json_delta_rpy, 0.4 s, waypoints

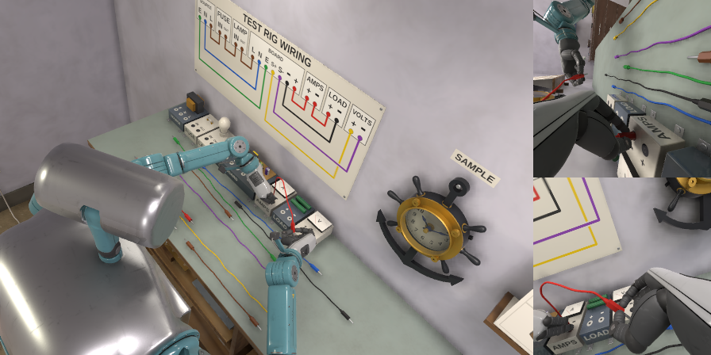R 588 -14 128, 36 78 -51, 91 -42 0, 1, tips 18 35 106, 19 56 108, 6 44 65. L 660 150 63, 54 -17 -82, 29 96 -1, 0, tips 10 -38 123, 16 -57 126, 7 -45 62. Base. Camera -49 -419 1136, 52 44 -73, 74 -65 13

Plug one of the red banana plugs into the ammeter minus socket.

{"right": {"position": {"x": 0.9, "y": 0.2, "z": -0.8}, "grip": 0.00, "thumb": {"thumb_x": -0.5, "thumb_y": 3.5, "thumb_z": -1.1}, "index": {"index_x": 0.6, "index_y": -2.7, "index_z": -2.0}, "middle": {"middle_x": 0.0, "middle_y": 0.1, "middle_z": 0.0}}, "left": {"position": {"x": 0.3, "y": -1.5, "z": 4.0}, "rotation": {"roll": 0.8, "pitch": 0.5, "yaw": 0.3}, "thumb": {"thumb_x": 6.8, "thumb_y": -20.6, "thumb_z": -8.2}, "index": {"index_x": 4.7, "index_y": 24.4, "index_z": -10.7}, "middle": {"middle_x": -0.1, "middle_y": 0.5, "middle_z": 0.6}}, "base": {"forward": -0.1, "left": 0.1, "turn_left": 0.0}}
